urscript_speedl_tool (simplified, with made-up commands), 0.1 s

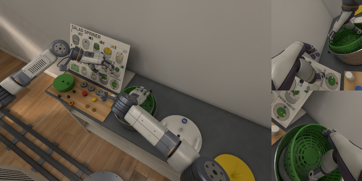R -23 651 344, 0 100 0, 41 0 91, 96, tips 14 -23 115, 21 130 107, 3 131 108, -12 131 104, -31 125 83. L -165 556 483, 34 94 0, -94 34 -2, 50, tips 15 -14 125, 24 -80 125, 6 -79 125, -10 -40 66, -21 -39 59. Base. Camera 753, -2 83 55, 100 2 0

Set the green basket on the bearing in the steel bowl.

right: speedl(in_tool([0.004, -0.015, 0.067, 0.10, -0.17, 0.00]), a=5)
right: rq_move(0)
right: set_thumb([0.000, 0.000, 0.000])
right: set_index([0.000, 0.000, 0.000])
right: set_middle([0.000, 0.000, 0.000])
right: set_ring([0.000, 0.000, 0.000])
right: set_little([0.000, 0.000, 0.000])
left: speedl(in_tool([0.000, 0.000, 0.000, 0.00, 0.00, 0.00]), a=5)
left: rq_move(122)
left: set_thumb([0.000, 0.000, 0.000])
left: set_index([0.000, 0.000, 0.000])
left: set_middle([0.000, 0.000, 0.000])
left: set_ring([0.000, 0.000, 0.000])
left: set_little([0.000, 0.000, 0.000])
set_base([0.000, 0.000, 0.00])
